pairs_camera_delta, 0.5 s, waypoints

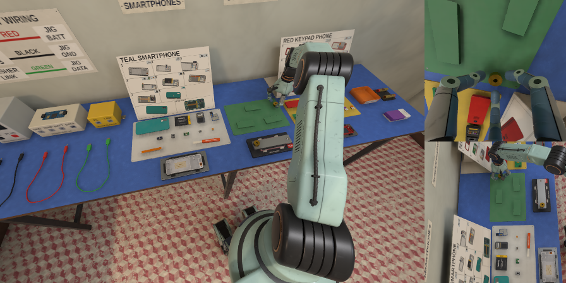R 355 -218 891, 0 53 85, 6 -85 53, 41, tips 0 -28 146, 25 14 146, -25 14 146. Camera 1490, 0 -53 -85

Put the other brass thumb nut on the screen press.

position x=+0 y=+5 z=+9 rotation rx=+0.0 ry=+0.3 rz=+0.4 thumb thumb_x=+0 thumb_y=+0 thumb_z=+0 index index_x=+1 index_y=+0 index_z=+0 middle middle_x=-1 middle_y=+0 middle_z=+0
